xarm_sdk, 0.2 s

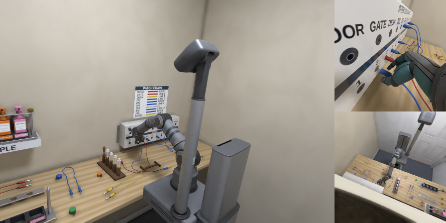R 665 -131 105, 54 0 -84, 2 -100 1, 14, tips 13 21 104, 13 59 105, 5 36 62. Base. Camera -471 729 777, 68 -69 -26, -68 -72 11
arm.set_servo_cartesian([665.2, -130.7, 104.8, 179.6, -32.5, 1.1])
arm.set_gripper_position(150)
arm.move_thumb(13.1, 20.6, 104.4)
arm.move_index(13.2, 58.5, 105.4)
arm.move_middle(5.3, 36.4, 62.0)
base.move(0.0, 0.0, 0.0)

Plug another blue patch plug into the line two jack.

arm.set_servo_cartesian([648.6, -129.5, 102.4, 180.2, -39.0, -1.3])
arm.set_gripper_position(155)
arm.move_thumb(13.2, 20.5, 104.5)
arm.move_index(13.1, 57.7, 105.4)
arm.move_middle(5.2, 36.6, 62.4)
